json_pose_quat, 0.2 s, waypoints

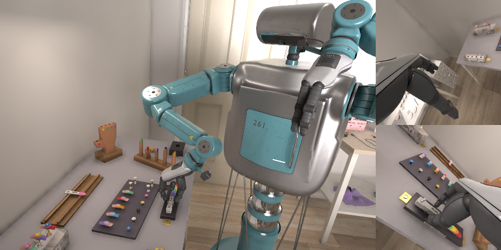R 419 -188 38, 1 0 -100, 52 -85 0, 12, tips 15 28 124, 15 65 126, 7 44 67. L 385 139 393, 0 0 -100, -100 0 0, 96, tips 15 12 123, 21 -106 124, 4 -106 125. Base. Camera 900 227 532, -74 -57 -35, -63 77 7
{"right": {"position": [0.419, -0.188, 0.038], "rotation": [0.001, -0.963, -0.270, -0.004], "gripper": 0.012, "thumb": [0.015, 0.028, 0.124], "index": [0.015, 0.065, 0.126], "middle": [0.007, 0.044, 0.067]}, "left": {"position": [0.385, 0.139, 0.393], "rotation": [0.000, 0.708, -0.707, -0.001], "gripper": 0.096, "thumb": [0.015, 0.012, 0.123], "index": [0.021, -0.106, 0.124], "middle": [0.004, -0.106, 0.125]}, "base": [0.000, 0.000, 0.000]}

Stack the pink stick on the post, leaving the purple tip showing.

{"right": {"index": [0.015, 0.066, 0.126], "middle": [0.006, 0.043, 0.072]}}
